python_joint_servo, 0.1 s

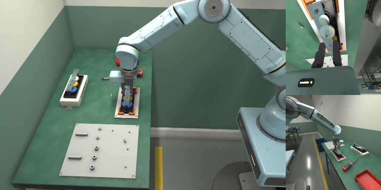R joints 25 49 22 83 -37 61 -104, 643 -128 64, 0 0 -100, -100 0 0, 21. Torso joints 438. Base. Camera 555 698 741, 3 -76 -65, -100 -4 0
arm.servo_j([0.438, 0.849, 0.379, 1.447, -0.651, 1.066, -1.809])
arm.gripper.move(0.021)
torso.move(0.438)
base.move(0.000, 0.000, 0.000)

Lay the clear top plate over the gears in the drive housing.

arm.servo_j([0.437, 0.858, 0.377, 1.451, -0.651, 1.051, -1.801])
arm.gripper.move(0.000)
